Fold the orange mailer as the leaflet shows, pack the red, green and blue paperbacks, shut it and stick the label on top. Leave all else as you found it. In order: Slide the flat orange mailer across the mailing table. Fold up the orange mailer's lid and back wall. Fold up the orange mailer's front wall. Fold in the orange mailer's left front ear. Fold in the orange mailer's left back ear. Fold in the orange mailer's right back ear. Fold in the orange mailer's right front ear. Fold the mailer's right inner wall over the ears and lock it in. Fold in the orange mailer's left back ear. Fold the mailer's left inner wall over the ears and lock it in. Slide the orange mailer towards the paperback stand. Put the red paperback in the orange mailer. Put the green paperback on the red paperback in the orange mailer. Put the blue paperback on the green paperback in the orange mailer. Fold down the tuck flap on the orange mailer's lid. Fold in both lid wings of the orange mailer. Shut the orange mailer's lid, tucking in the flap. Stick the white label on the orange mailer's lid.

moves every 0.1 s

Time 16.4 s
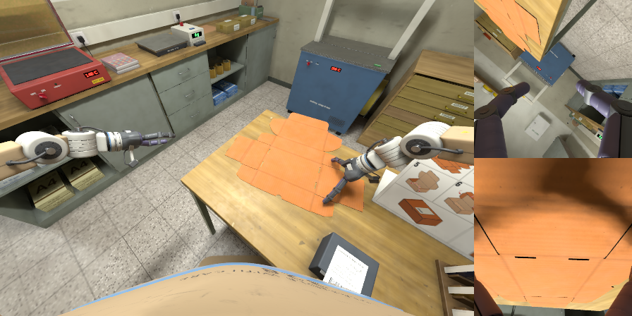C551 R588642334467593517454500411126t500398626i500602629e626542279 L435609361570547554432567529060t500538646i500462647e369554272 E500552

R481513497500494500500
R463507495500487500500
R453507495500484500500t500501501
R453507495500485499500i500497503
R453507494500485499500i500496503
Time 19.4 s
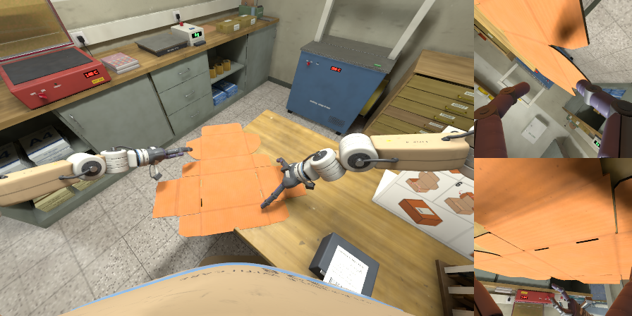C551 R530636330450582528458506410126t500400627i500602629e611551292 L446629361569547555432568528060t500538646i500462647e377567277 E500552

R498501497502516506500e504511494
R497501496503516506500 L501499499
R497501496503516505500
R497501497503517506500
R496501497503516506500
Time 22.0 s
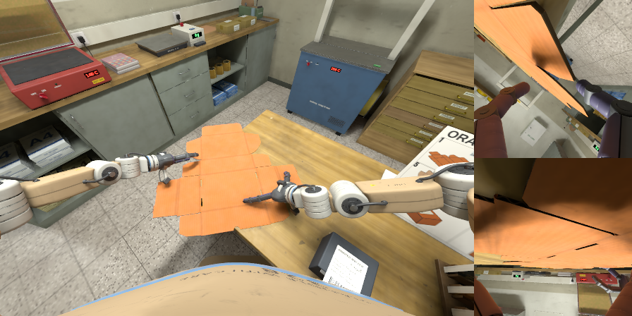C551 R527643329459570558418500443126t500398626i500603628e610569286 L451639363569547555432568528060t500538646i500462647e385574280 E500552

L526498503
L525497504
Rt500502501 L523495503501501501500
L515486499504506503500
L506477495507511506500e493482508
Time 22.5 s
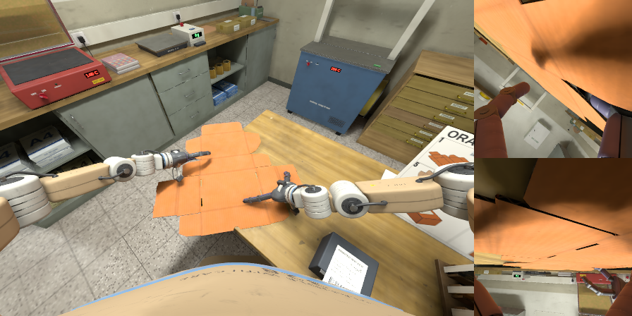C551 R527643330460570559418500443126t500398626i500603628e610569286 L463637364570547554432566532060t500539646i500462647e390574284 E500552

Ri500498502 L500474493509514507500
Ri500497502 L499475491511515507500
L499478490511515506500
L500478488510515507500
L501479487509515507500t500498499
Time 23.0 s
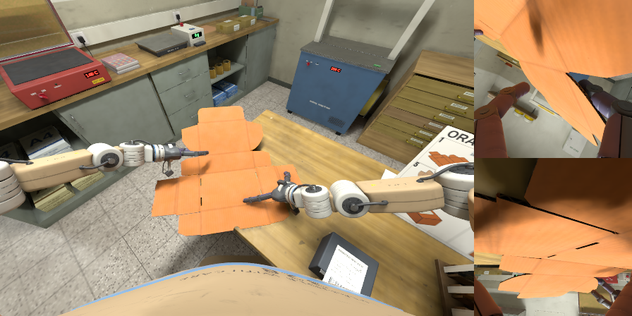C551 R527642329459570558418499443126t500398626i500603628e610569285 L463625359577547543437549560061t500540646i500462647e384564285 E500552

Ri500497503 L501481485509515507500
L502482483510515508500
Ri500496503 L502484482510515508500
L502486480509515507500t500497500
L502487480509514507500
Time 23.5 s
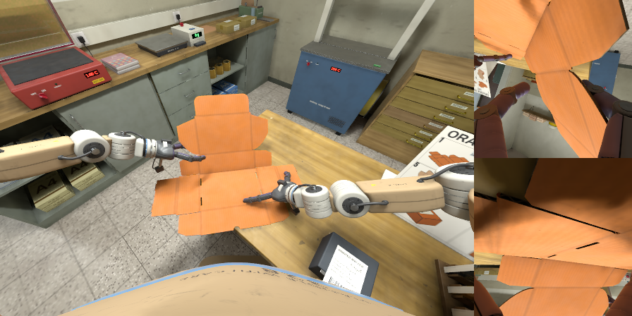C551 R527642329459570558418499443126t500399626i500603628e610569285 L463617350581551530451529583061t500540646i500462647e380556285 E500552

L502489479510515507500
Ri500495503 L502490478510516506500t500496500
L503492478510516506500
Rt500501501 L503494477510515506500t500495500
Ri500496503 L504496475509515505500t500495500
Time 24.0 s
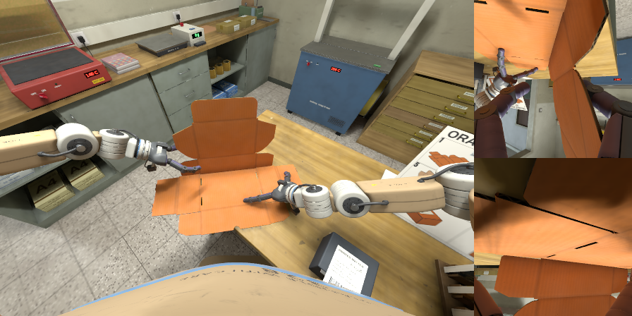C551 R527642329459570558418499443126t500398626i500602629e611569285 L464613338582555518474507596061t500539646i500462647e376550283 E500552

L504499472509514505500t500495500e496491498
Rt500502501e496501503 L506503467509511504500e493494493
Ri500497502 L507507463509508503500
L507513461509507502500
Rt500502501i500497502 L506516466509507500500t500498500
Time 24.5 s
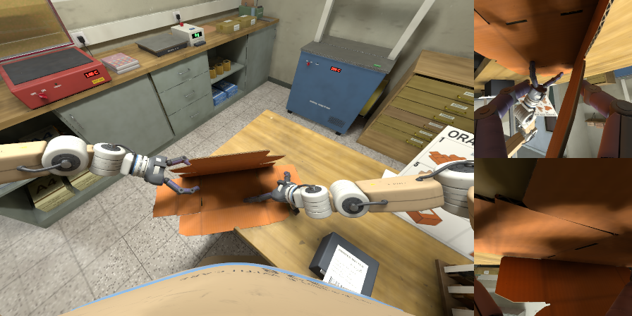C551 R527642329459570558418500443126t500398626i500602629e610568286 L466616321581557513492489599059t500537646i500462647e372549278 E500552

L502519483511507497500
L498520502512507494500
L496523512510506494500
L496525514507504495500t500500499
L498519507
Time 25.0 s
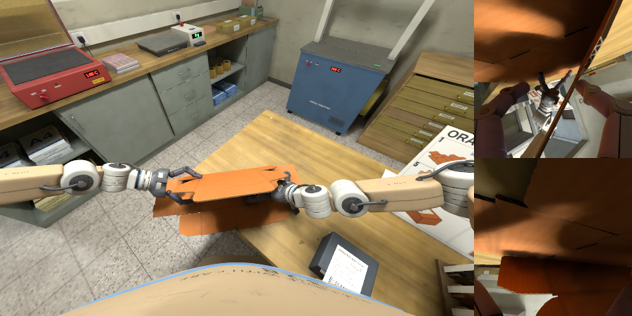C551 R527642330459570558418500443126t500398626i500602629e610568287 L465628321587548513502471596058t500537646i500462647e374558278 E500552

L500513499501500499500
Ri500498502 L502509494499499500500t500499500
L502509493497498500500
L502507495496498501500
Rt500502501 L501503498
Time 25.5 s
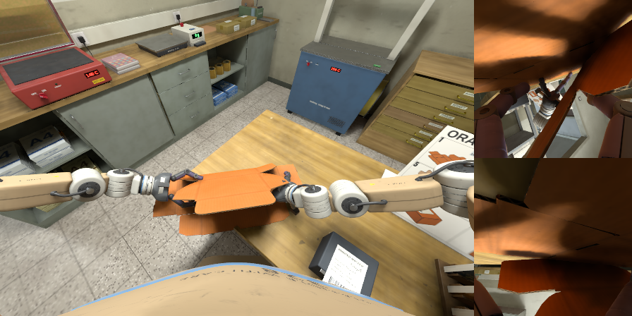C551 R527642330460570559418500443126t500399626i500603628e610568287 L466632320588546514500471596064t500542646i500462647e375561278 E500552

Ri500496503 L501493505492497503500t500494500
L501483513486494505500t500493500
Rt500501501 L500480518485492506500t500494500
Ri500496503 L500483520486492506500
L500488522486491503500e509488515
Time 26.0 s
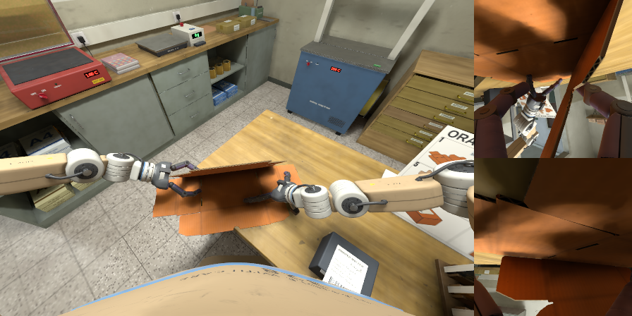C551 R527642330460570559418500443126t500398626i500603628e610568286 L465626327582555513491490599058t500536646i500462647e376555282 E500552

Ri500496503 L500492527487489500500t500499501
L496497530489489497500
L490501529492490497500t500501500
L474502517496494498500t500502500
L459500502t500503499
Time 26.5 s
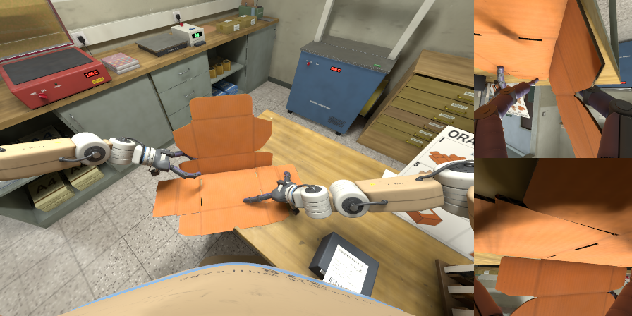C551 R527642329460570559418500443126t500398626i500602628e609568286 L459625341581556517474508596058t500537646i500462647e379555285 E500552

L451499493t500502500
L454499492
L473499495
hold
hold
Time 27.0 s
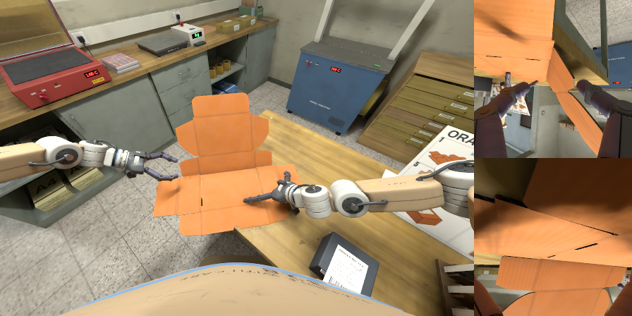C551 R527642330459570558418500443126t500398626i500602629e610568286 L441625339582555517474508596060t500539646i500462647e373553279 E500552

hold
Rt500502502
hold
R502499498 L508500491503500502500
R502485498t500503502 L521501478510501504500
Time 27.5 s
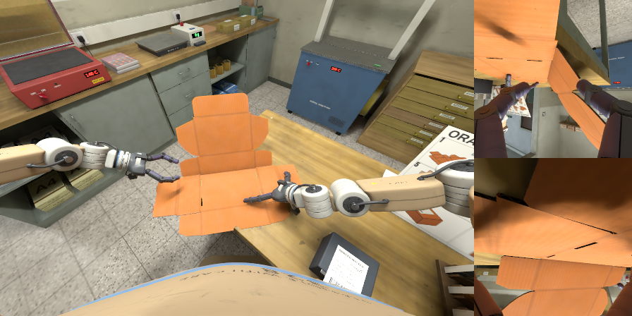C551 R528641329460571558418500443126t500399627i500601630e610567286 L444626337580556519474504597060t500539646i500462647e372552277 E500552

R499479500497502499500 L530500467515501505500
R495485503492505497500t500500499i500501499 L533499463516501505500
R492495505488508495500t500498498i500503498 L532500464515501505500e495504490
R492498507486510494500 L532501464516502505500
R494499508486511494500 L532502465516502505500
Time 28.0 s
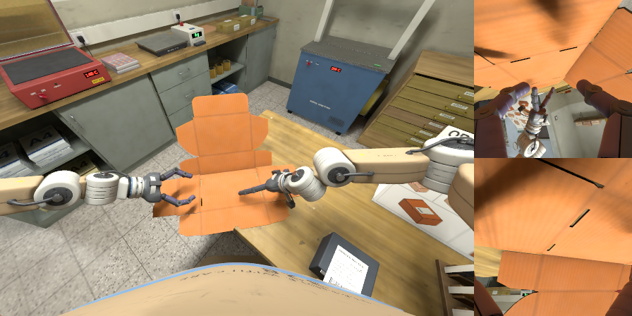C551 R524637331471582549411496454126t500399627i500602629e601561295 L461626318576556534478473594060t500539646i500462647e368555270 E500552

R494499508486511493500 L533502464516501505500
R494499507486510493500 L533502464516501505500
R493499506486510494500 L533501465516501505500
R493499506487510494500 L533501466516501505500
R493499506487510494500 L532502465516502505500
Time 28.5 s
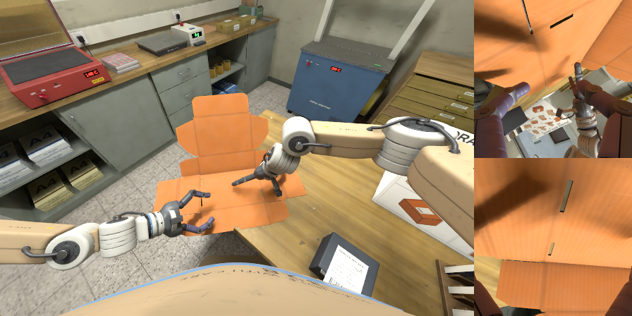C551 R521638335488595530404496473126t500399627i500602629e581557303 L479628300572551548484445582060t500539646i500462647e373571267 E500552

R493499507486510494500e459487507 L532502465516502505500
R494500506486509494500e457484505 L532502465516501505500
R495503505490507495500e464490501 L525502473513500505500
R498510502496504498500e479500499 L512500487
R501516500e491508498 L504499497
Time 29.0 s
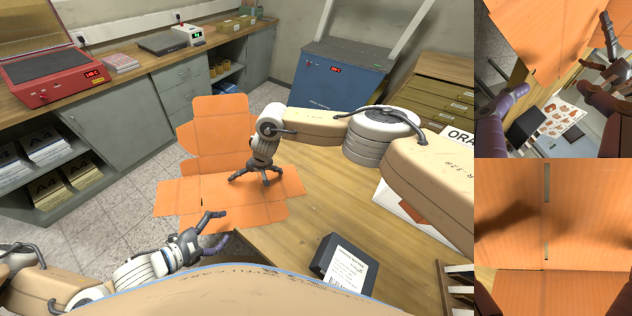C551 R518641338498599513401500486126t500399627i500602629e564552305 L490629287569546556490430570060t500539646i500462647e387593256 E500552

R502518500
R501514499
R501510498
hold
Ri500497502
